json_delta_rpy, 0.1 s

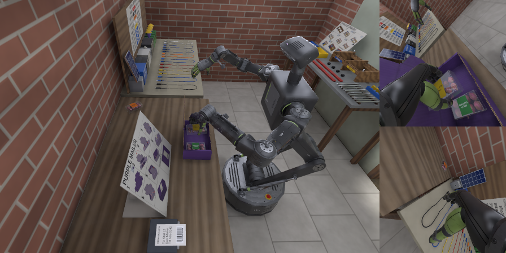R 500 -372 173, 17 -34 -93, 91 42 1, 96, tips 15 -12 123, 21 105 124, 4 107 125, -13 107 122, -28 104 102. L 513 151 126, 16 3 -99, -15 99 1, 55, tips 15 -9 124, 21 -79 125, 4 -79 125, -12 -79 121, -27 -77 109. Base. Camera 561 972 905, 0 -73 -68, -100 -4 4

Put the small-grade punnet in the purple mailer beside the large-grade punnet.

{"left": {"position": {"x": 2.1, "y": -9.0, "z": -11.4}, "rotation": {"roll": -0.1, "pitch": -0.3, "yaw": -1.6}, "grip": 0.42}}
